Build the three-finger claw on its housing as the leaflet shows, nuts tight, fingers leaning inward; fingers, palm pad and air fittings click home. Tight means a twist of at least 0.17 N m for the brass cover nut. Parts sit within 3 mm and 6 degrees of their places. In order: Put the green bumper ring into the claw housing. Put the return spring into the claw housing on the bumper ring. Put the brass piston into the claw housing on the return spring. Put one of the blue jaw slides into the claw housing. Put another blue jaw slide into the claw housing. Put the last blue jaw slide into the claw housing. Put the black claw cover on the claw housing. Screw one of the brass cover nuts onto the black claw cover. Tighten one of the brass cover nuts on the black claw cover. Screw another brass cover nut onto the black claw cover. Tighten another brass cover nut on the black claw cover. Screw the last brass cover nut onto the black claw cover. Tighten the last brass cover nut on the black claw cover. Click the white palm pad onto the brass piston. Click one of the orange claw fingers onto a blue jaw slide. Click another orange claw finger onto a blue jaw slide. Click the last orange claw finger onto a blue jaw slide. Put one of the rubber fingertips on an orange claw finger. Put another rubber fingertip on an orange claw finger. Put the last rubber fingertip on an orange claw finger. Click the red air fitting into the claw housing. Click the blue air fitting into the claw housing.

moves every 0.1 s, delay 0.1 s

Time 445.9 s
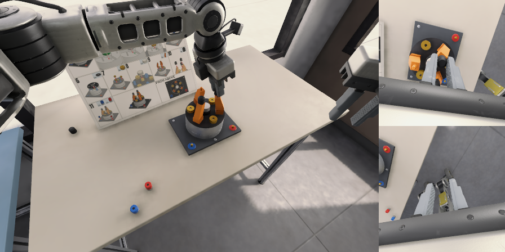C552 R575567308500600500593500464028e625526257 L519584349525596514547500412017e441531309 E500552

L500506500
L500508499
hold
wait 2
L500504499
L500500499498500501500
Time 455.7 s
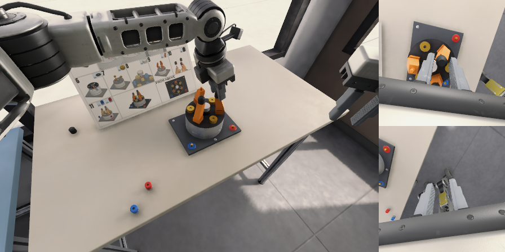C552 R575567308500600500593500464028e625526257 L520587349526596514546500411028e441533309 E500552

L483476499499498501500
L472474499499498501514
L459476499499497501500
L450482497499496502500e458488492
L444487497499496503500e457489489
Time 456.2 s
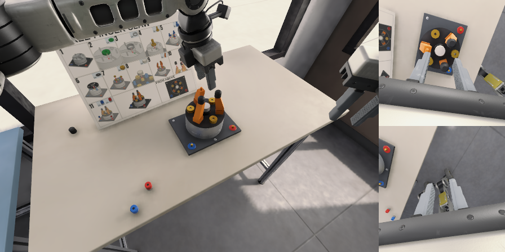C552 R575567308499600500593501464028e625526257 L508575349523596513550500413042e431527308 E500552

L442492497498495503500
L440495497497494503500
L440497497497493503500
L440500497497493504500
L440502497497493504500e465498477
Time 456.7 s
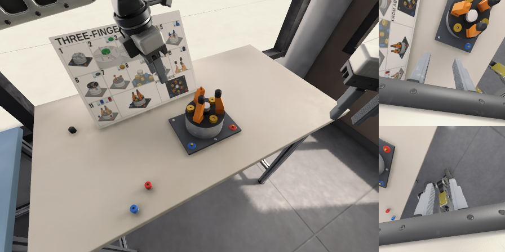C552 R575567308499600500593501464028e625526257 L475570347517598513559500419042e407524300 E500552

L440503497497492504500e468497476
L440505496497491504500
L440508496496491503500
L441511497496492503500
L442514497497493504500
